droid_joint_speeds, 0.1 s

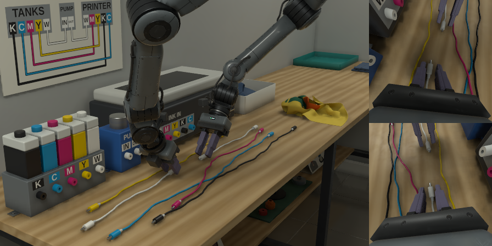R joints 46 25 -97 58 -29 17 -153, 445 -68 23, -1 64 -77, 100 0 -1, 26. L joints 58 24 -125 61 -5 21 -128, 456 90 23, 5 -64 -77, -100 -7 0, 26. Torso joints 707. Base. Camera -313 1140 570, 54 -79 -30, -82 -57 0

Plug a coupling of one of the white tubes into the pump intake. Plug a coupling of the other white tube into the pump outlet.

[-0.01, -0.03, -0.01, -0.06, 0.01, 0.03, -0.01, 0.72, -0.03, -0.02, 0.00, -0.05, 0.01, 0.02, 0.00, 0.72, 0.000, 0.000, 0.000, 0.00]
